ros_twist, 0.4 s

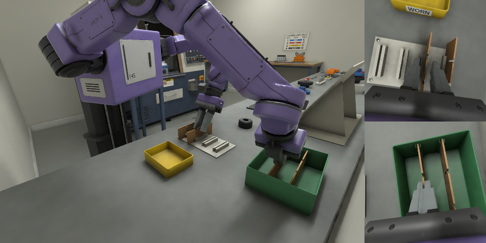R 639 -120 911, 17 49 -85, 95 -32 0, 2. L 376 -7 914, -20 -44 -87, -91 42 0, 24. Base. Camera 574 -590 1196, -39 84 -38, 91 41 -3

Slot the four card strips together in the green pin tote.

right_twist: {linear: {x: 0.000, y: 0.000, z: -0.001}, angular: {x: 0.00, y: 0.00, z: 0.00}}
right_gripper: {position: 0.024}
left_twist: {linear: {x: 0.000, y: 0.000, z: 0.000}, angular: {x: 0.00, y: 0.00, z: 0.00}}
left_gripper: {position: 0.000}
cmd_vel: {linear: {x: 0.000, y: 0.000}, angular: {z: 0.000}}
